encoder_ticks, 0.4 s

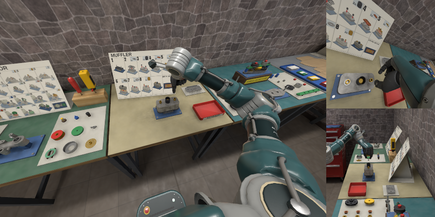R joints 69 50 -56 113 45 -106 75, 559 -214 178, 1 0 -100, 86 -50 0, 11, tips 15 28 125, 16 64 126, 6 43 75, -10 40 66, -21 39 59. Torso joints 689. Base. Head -16 49. Camera 129 -25 548, 63 -18 -75, -28 -96 0
2837,2612,1413,3328,2561,844,2903,11,15,28,125,16,64,126,6,43,75,-10,40,66,-21,39,59,689,0,0,2048,1865,2601

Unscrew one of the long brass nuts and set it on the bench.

2750,2633,1389,3335,2498,919,2934,11,15,28,125,15,65,126,6,43,74,-10,40,66,-21,39,60,689,0,0,2048,1866,2601
